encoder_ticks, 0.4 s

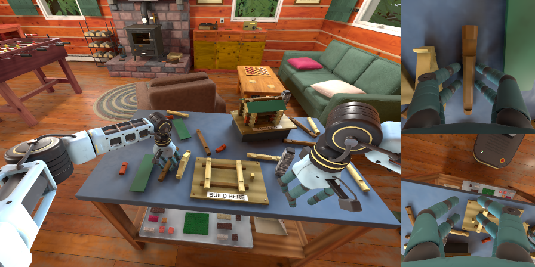R joints 93 54 -82 122 -84 98 138, 397 -175 190, 1 -1 -100, -34 94 -1, 32, tips 19 -24 131, 19 24 131, -19 24 131, -19 -24 131. L joints 74 46 -87 80 -100 80 125, 536 261 16, 0 0 -100, 2 100 0, 25, tips 19 20 131, 19 -21 131, -19 -21 131, -19 21 131. Torso joints 666. Base. Head 13 40. Camera 136 20 575, 74 18 -65, 23 -97 0
3104,2664,1114,3432,1093,3161,3619,32,19,-24,131,19,24,131,-19,24,131,-19,-24,131,2888,2566,1061,2963,911,2956,3465,25,19,20,131,19,-21,131,-19,-21,131,-19,21,131,666,0,0,2048,2200,2508

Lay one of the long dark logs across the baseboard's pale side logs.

3104,2664,1114,3431,1093,3161,3618,32,19,-24,131,19,24,131,-19,23,131,-19,-24,131,2887,2565,1061,2962,912,2956,3465,4,19,14,130,19,-12,129,-19,-13,129,-19,13,129,666,0,0,2048,2200,2508
